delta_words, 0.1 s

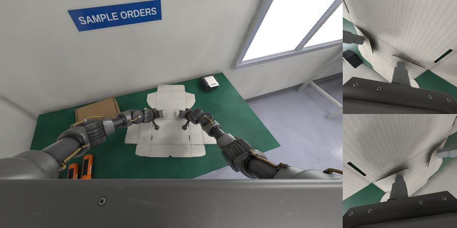R 71 809 510, -35 77 53, -91 -42 1, 0. L -77 808 510, 37 77 53, -90 43 0, 0. Base. Head 0 57. Camera 840, 0 84 54, 100 0 0

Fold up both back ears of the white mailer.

R right 33 up 38 tipaway 0 L left 33 up 39 away 1 open 1 B500500500 E500500
